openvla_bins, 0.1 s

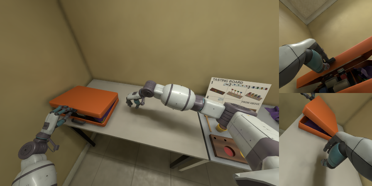R -50 105 766, 0 70 71, -89 -33 32, 34, tips 21 30 153, 30 85 155, 6 85 154. L -499 126 660, 20 -36 91, -9 92 38, 8, tips 22 -40 153, 30 -68 155, 6 -70 154. Base. Head -5 45. Camera 1525, 0 -71 -71

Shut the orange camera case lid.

128 128 128 128 128 128 74 128 128 128 128 128 128 128 128 128 127 134 131 132 128 127 0 128 128 128 128 128 128 128 128 128 128 128 128 128 128
